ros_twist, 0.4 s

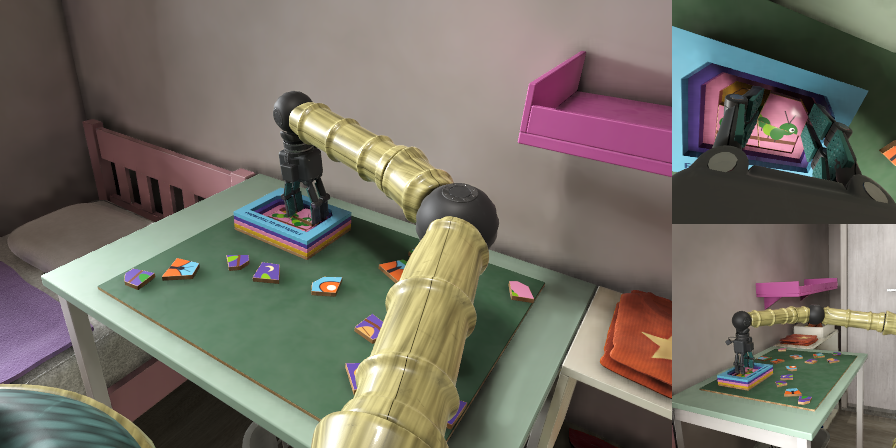R 960 -206 58, 2 -11 -99, -61 -79 7, 61. Camera -114 -228 619, 87 -4 -49, -3 -100 2

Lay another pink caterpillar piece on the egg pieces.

twist: {linear: {x: 0.002, y: 0.001, z: -0.001}, angular: {x: 0.01, y: 0.12, z: -0.02}}
gripper: {position: 0.071}
